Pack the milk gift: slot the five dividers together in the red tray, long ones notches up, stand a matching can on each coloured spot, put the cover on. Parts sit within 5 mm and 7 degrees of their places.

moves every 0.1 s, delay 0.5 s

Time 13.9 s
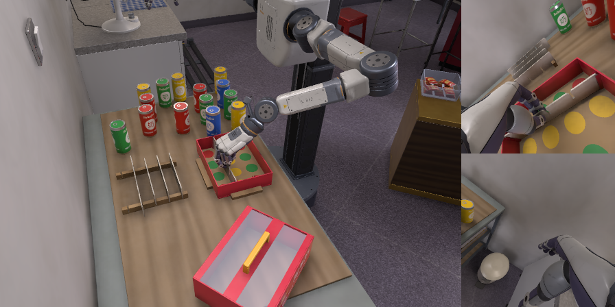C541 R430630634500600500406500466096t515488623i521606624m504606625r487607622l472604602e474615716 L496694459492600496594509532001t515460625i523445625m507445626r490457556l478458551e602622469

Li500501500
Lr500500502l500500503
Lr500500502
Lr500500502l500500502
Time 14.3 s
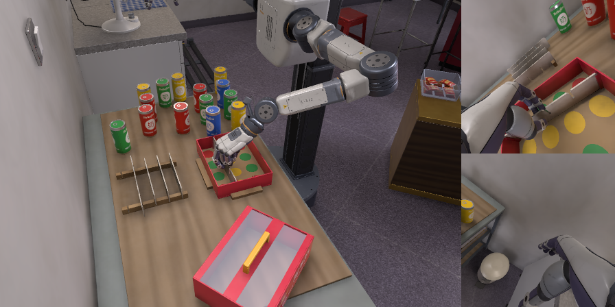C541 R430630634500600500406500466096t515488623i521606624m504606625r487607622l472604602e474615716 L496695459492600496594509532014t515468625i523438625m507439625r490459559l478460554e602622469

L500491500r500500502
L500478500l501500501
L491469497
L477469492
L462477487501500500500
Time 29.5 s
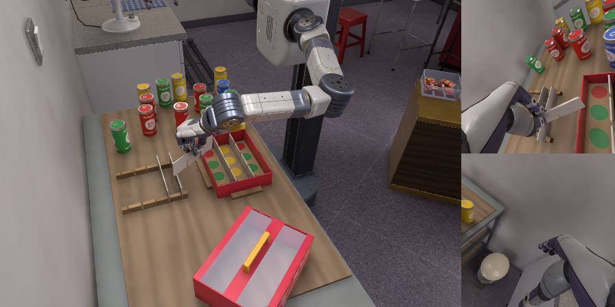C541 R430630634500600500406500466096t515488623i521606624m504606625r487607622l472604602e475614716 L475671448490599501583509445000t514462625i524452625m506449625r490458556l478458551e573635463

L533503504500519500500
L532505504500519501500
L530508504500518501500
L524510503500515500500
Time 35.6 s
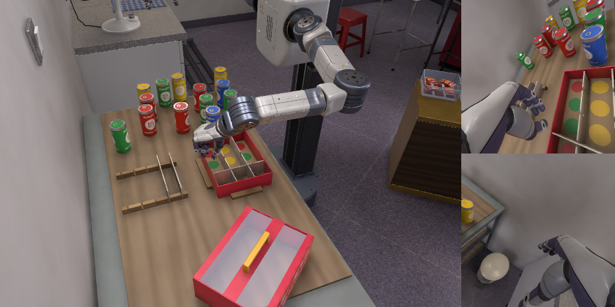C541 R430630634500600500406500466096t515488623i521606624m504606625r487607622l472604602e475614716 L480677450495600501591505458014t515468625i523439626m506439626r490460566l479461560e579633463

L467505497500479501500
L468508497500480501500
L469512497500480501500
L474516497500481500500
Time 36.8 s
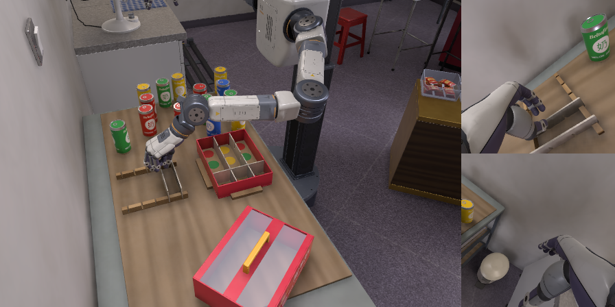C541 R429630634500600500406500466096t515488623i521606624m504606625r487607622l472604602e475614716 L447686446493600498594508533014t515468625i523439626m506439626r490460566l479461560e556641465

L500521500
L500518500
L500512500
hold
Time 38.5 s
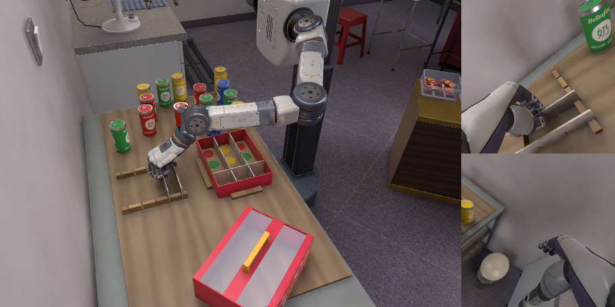C541 R430630634500600500406500466096t515488623i521606624m504606625r487607622l472604602e475614716 L447694446492600497594508533000t515461625i524447626m506447626r490460566l479461560e555644466

L505471502500515500500r500500497
L510473503499518500500i497510496r500500497l500500498
L515477505499519500500
L520480506499519500500
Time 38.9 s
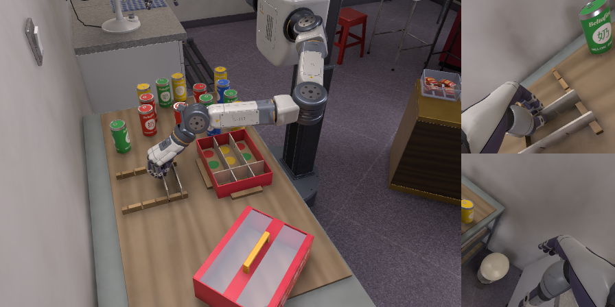C541 R429630634500600500406500466096t515488623i521606624m504606625r487607622l472604602e475614716 L447689446492600497594508532000t515459624i524447625m505447625r491460562l479461556e556642465

L523484508500519500500t503481492r499499498l500499498
L525488509500519500500
L525491509499519500500
L526494509499519500500
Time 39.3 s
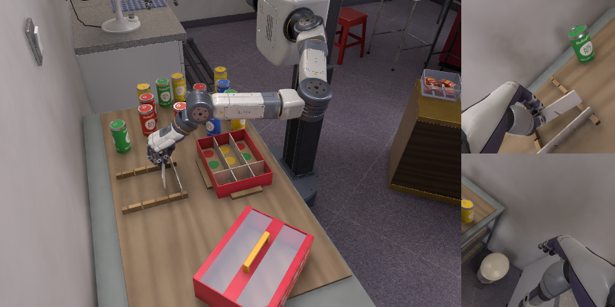C541 R429630634500600500406500466096t515488623i521606624m504606625r487607622l472604602e475614716 L451678448492600498599508509000t515459624i524447625m505447625r491461559l479461553e559639464

L527496509500518501500m500508496r500498499l500499499
L528497509500518501500
L528498510500519500500
L527499510499519500500
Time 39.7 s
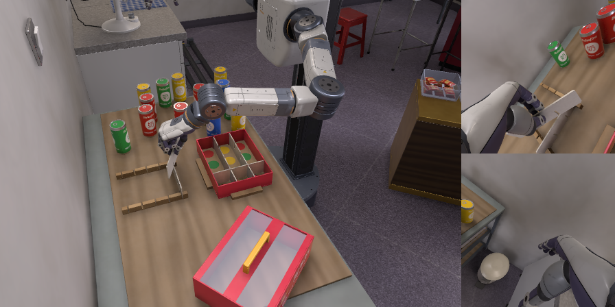C541 R430630634500600500406500466096t515488623i521606624m504606625r487607622l472604602e475614716 L461673451491600499598508482000t515459624i524447626m505447625r490460557l479460552e567637463

L527500510499519500500
L527500509500519501500
L527500509500519501500
L528500509500519500500
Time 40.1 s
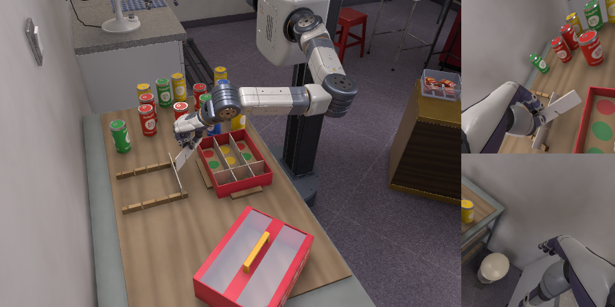C541 R430630634500600500406500466096t515488623i521606624m504606625r487607622l472604602e475614716 L472671455490599500590509457000t515459624i524447626m506447625r490458556l478459551e575635463

L528500510500519500500
L527500510500519501500
L527501509500518501500
L526504509500518500500
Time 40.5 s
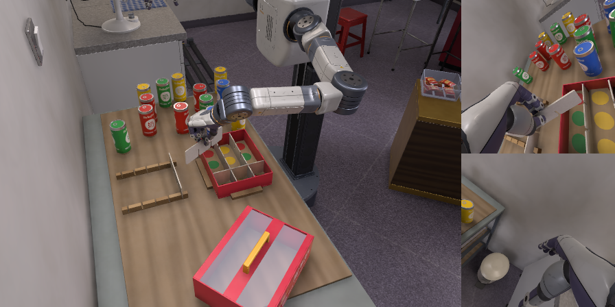C541 R430630634500600500406500466096t515488623i521606624m504606625r487607622l472604602e475614716 L483671459489599502575510434000t515459624i524447626m506447625r490458556l478459551e581633464

L523509508500518500500
L516513505500516500500
L508514502500512500500
L502510501500507500500
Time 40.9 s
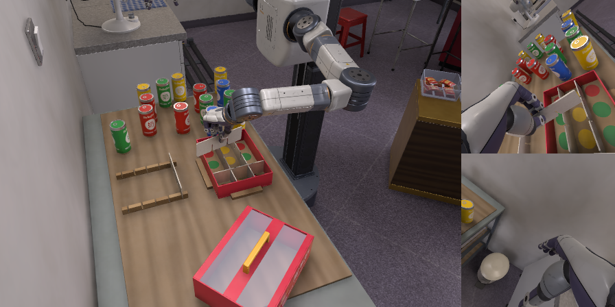C541 R429630634500600500406500466096t515488623i521606624m504606625r487607622l472604602e475614716 L494671463488599504554510417000t515459624i524447626m506447625r490458556l478459551e587630464

hold
hold
hold
L500511500500499500500
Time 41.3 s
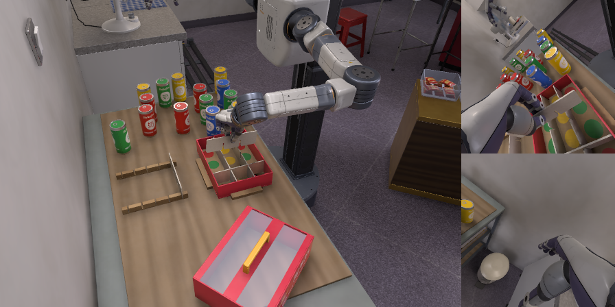C541 R430630634500600500406500466096t515488623i521606624m504606625r487607622l472604602e475614716 L502676466489599506535510407000t515459624i524447626m506447625r490458556l478459551e588630465

L500520500500498500500
L502517500500498499500
L502508500500499498500
L500504500502500496500
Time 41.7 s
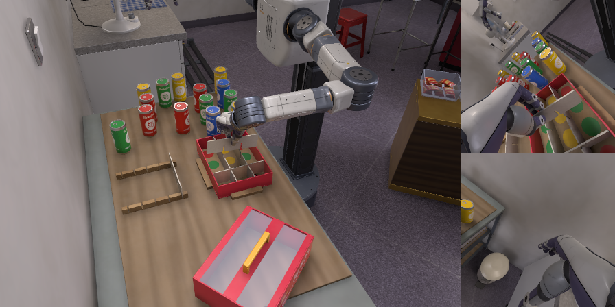C541 R430630634500600500406500466096t515488623i521606624m504606625r487607622l472604602e475614716 L502677466489599507532510406000t515459624i524447626m506447625r490458556l478459551e587631465

L497506500503500493500
L497506499e487504497
L498506499
L500508499
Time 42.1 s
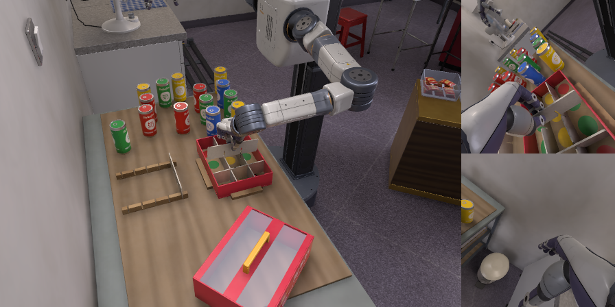C541 R429630634500600500406500466096t515488623i521606624m504606625r487607622l472604602e475614716 L502682466490599506534509407000t515459624i524447626m506447625r490458556l478459551e588631465

L501514500
L500520500
L499522500
L500517500
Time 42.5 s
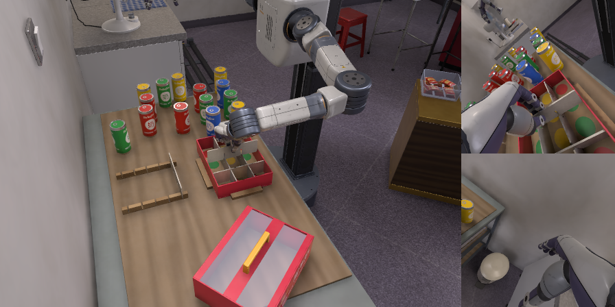C541 R429630634500600500406500466096t515488623i521606624m504606625r487607622l472604602e475614716 L501685466497600509535510407000t515459624i524447625m506447625r490458556l478459551e584633464

L500510500
L500504500
hold
hold
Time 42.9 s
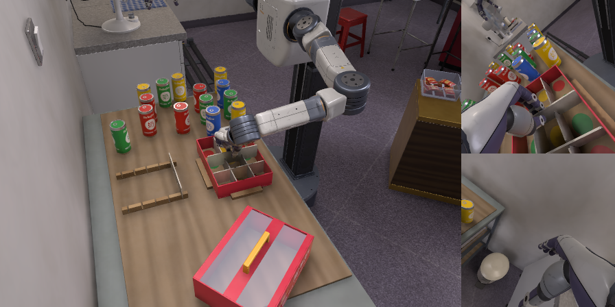C541 R429630634500600500406500466096t515488623i521606624m504606625r487607622l472604602e475614716 L501692466496600509535510407000t515459624i524447625m506447625r490458556l478459551e583635464

Lt502486495i498508497m500506497r500499500
Lt501495498i499503499m500502499
Lt500501500i500499500m500499500r500501500
Lt500503500i500497500m500497500r500501500
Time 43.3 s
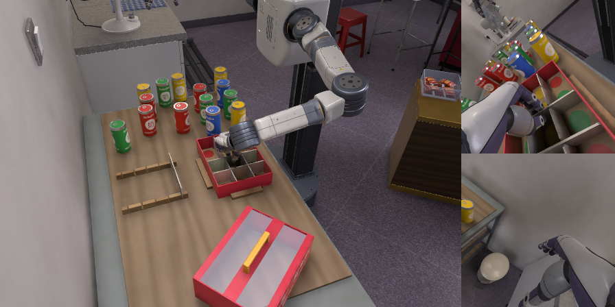C541 R429630634500600500406500466096t515488623i521606624m504606625r487607622l472604602e475614716 L501695466496600509535510407000t515459624i524447626m506447625r490458556l478459551e583635464

Lt500505500i500494500m500495500
Lt500507500i501491500m500493500r500500503l500500503
Lt500505500i500494500m500495500r500501504l500501503
Li500498500m500498500r500501507l501502506
Ll500501504
Lr500500504l500500503
Ll500500502
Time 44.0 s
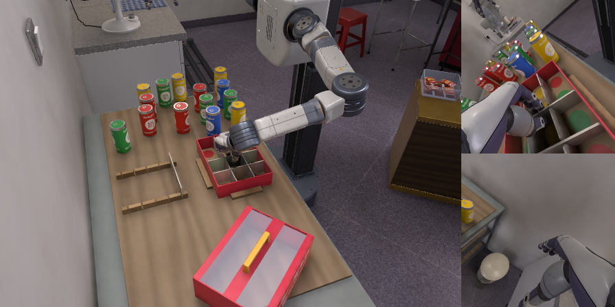C541 R429630634500600500406500466096t515488623i521606624m504606625r487607622l472604602e475614716 L501695466496600509535510407006t515464624i524443626m506443625r490458556l478459551e583635464

Lr500500502
L500498500
L500488500500498500500r500500502l500500501
L499478500500496500500
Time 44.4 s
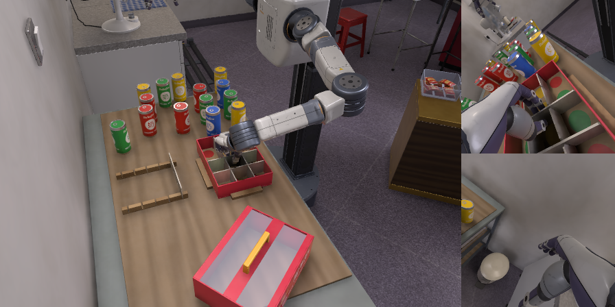C541 R429630634500600500406500466096t515488623i521606624m504606625r487607622l472604602e475614716 L501695466496600509535510407013t515467624i524439626m506439625r490460563l478460557e583635464

L495475499500490500500
L491478497500484499500l501500501
L486483494500480500500
L482487493500480500500
L480491493500480500500
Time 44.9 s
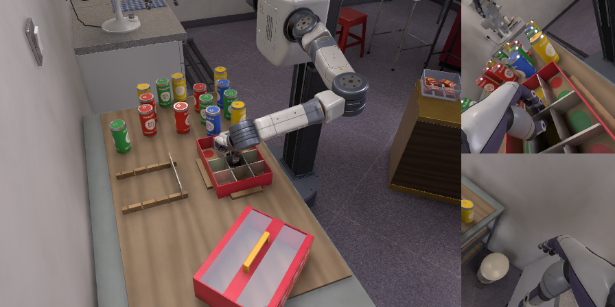C541 R429630634500600500406500466096t515488623i521606624m504606625r487607622l472604602e475614716 L501692466496600509537510407013t515467624i524439626m506439625r490460566l478460559e584634464

L478493493500480500500
L478495492499480500500
L477496492499480500500
L477498492500480500500
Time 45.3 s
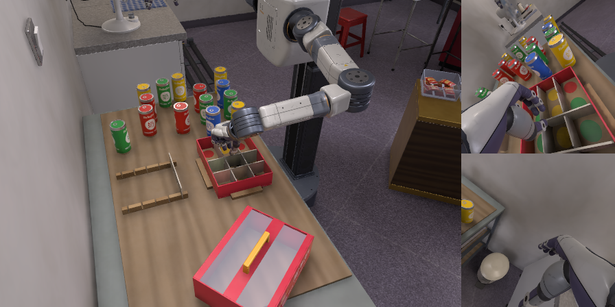C541 R430630634500600500406500466096t515488623i521606624m504606625r487607622l472604602e475614716 L497683464495600508557509418013t515467624i524439626m506439625r490459566l479461560e586631464

L477499492500480500500
L478500492500480500500
L478500493499480500500
L478500493499480500500
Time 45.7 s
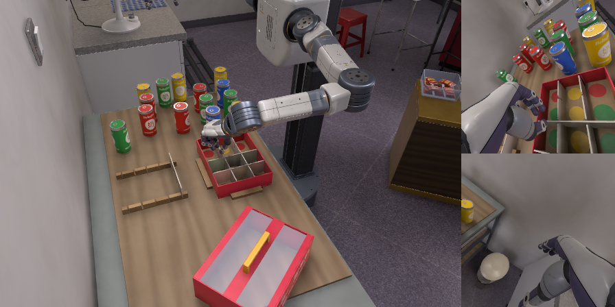C541 R429630634500600500406500466096t515488623i521606624m504606625r487607622l472604602e475614716 L488680461494600506578509437013t515467624i524439626m506439625r490459566l479460560e585632464

L477500492500480500500
L477501492500480500500
L477502492500480500500
L478503493499480500500e485502499
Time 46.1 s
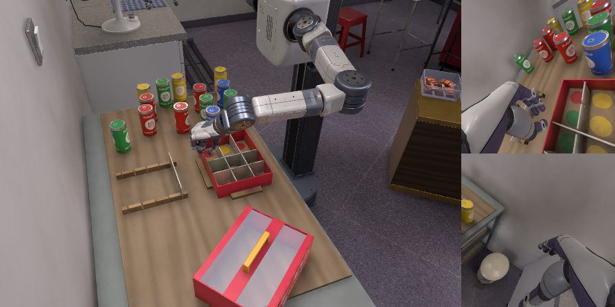C541 R429630634500600500406500466096t515488623i521606624m504606625r487607622l472604602e475614716 L479680457493600504592508462013t515467624i524439626m506439625r490459566l479460560e582634464

L478504493499480500500e482502499
L478505493500480500500
L479508493500480500500
L484510494500483500500
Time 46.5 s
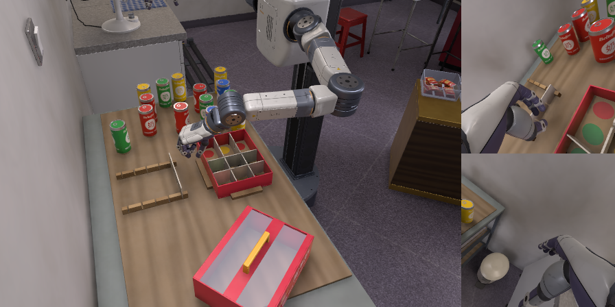C541 R429630634500600500406500466096t515488623i521606624m504606625r487607622l472604602e475614716 L469680454492600501599508490013t515467624i524439626m506439625r490459566l479460560e576636463

L490511497500487500500
L496507499500492500500
L499503500
hold
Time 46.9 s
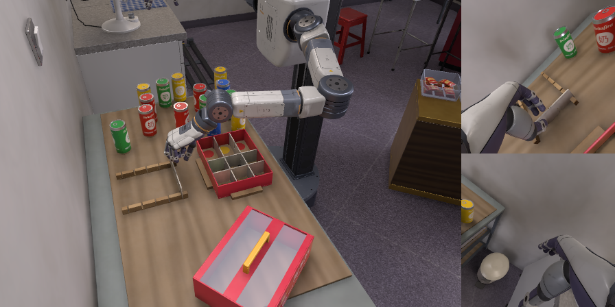C541 R430630634500600500406500466096t515488623i521606624m504606625r487607622l472604602e475614716 L460682451492600499598508518013t515467624i524439626m506439625r490459566l479460560e568638463

hold
hold
L500508500
L500516500
